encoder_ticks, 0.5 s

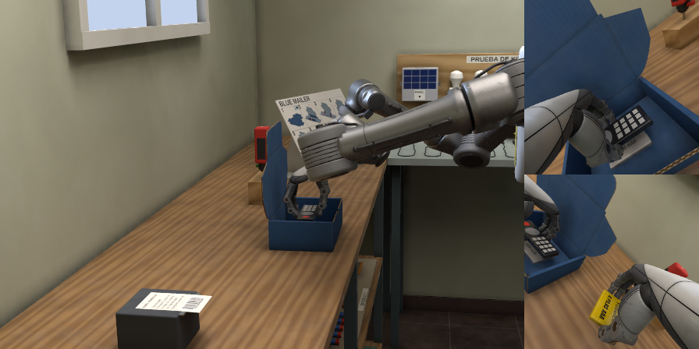R joints 37 38 -20 106 48 -83 10, 691 -240 123, 1 0 -100, 86 52 0, 57, tips 13 14 134, 26 87 135, 7 87 135, -11 87 131. L joints 67 32 -80 109 34 -95 108, 633 23 68, 0 1 -100, -96 -28 0, 37, tips 14 -24 134, 25 -77 136, 7 -77 135, -11 -77 131. Torso joints 721. Base. Camera -131 1713 566, 46 -86 -21, -89 -46 -3
2469,2479,1818,3252,2598,1099,2156,57,13,14,134,26,87,135,7,87,135,-11,87,131,2813,2407,1135,3287,2438,966,3275,37,14,-24,134,25,-77,136,7,-77,135,-11,-77,131,721,0,0,2048

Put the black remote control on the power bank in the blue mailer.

2470,2479,1818,3252,2598,1098,2157,42,11,37,130,25,75,134,6,80,134,-11,83,131,2786,2395,1109,3258,2401,997,3285,37,14,-23,134,25,-78,136,7,-78,135,-11,-78,131,721,0,0,2048
